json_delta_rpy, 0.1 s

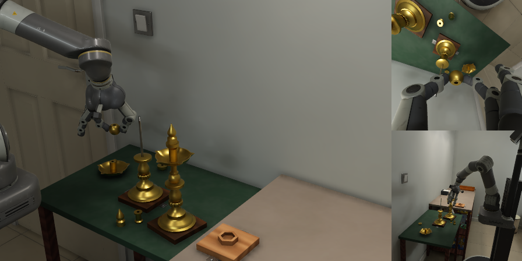R 472 -39 293, 33 20 -92, -45 89 3, 29, tips 0 -29 175, 30 95 177, 0 24 177, -30 94 176. Base. Camera -630 -1249 1002, 71 57 -41, 62 -79 -3

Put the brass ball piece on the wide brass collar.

{"arm": {"position": {"x": 15.5, "y": -3.9, "z": 14.0}, "rotation": {"roll": 0.0, "pitch": 0.0, "yaw": -3.3}, "grip": 0.09}}
